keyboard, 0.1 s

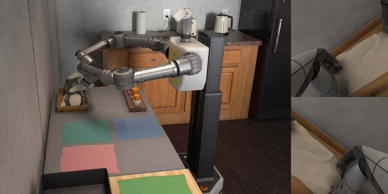R -468 831 2092, -1 100 0, -98 -1 -21, 46, tips 13 19 134, 25 82 135, 7 81 135, -11 81 131. L -414 831 1891, -2 100 -1, 98 2 21, 53, tips 13 -16 134, 25 -85 135, 6 -85 135, -11 -84 131. Base. Camera 853, 1 38 93, 100 -3 0

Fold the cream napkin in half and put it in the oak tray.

R> x8 thumb 0 1 0 index 0 -1 0 middle 0 -1 0 ring 0 -2 0 L> x19 thumb 0 -1 0 index 0 1 0 middle 0 1 0 ring 0 2 0
